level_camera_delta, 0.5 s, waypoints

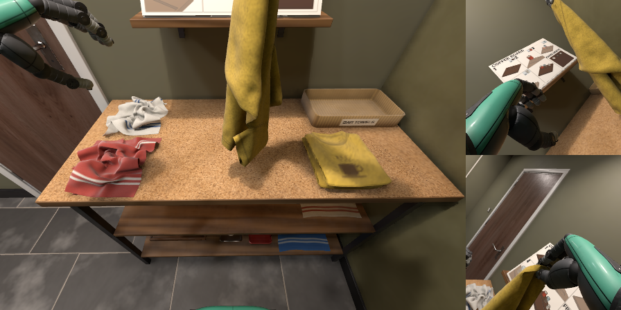R 48 -118 353, -58 71 40, -58 -70 41, 0, tips 14 41 125, 21 51 126, 4 50 126, -12 47 121, -27 49 109. L -222 123 315, 43 74 52, -46 67 -58, 60, tips 15 -9 124, 21 -84 125, 4 -84 125, -12 -85 121, -28 -87 110. Base. Head 0 38. Camera 1256, 0 74 67, 100 0 0

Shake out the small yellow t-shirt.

R500500500t505534482i497479490m501490495r500500500l500501500 L500500500500500500501t500500500i500500500m500500500r500500500l500500500 B500500500
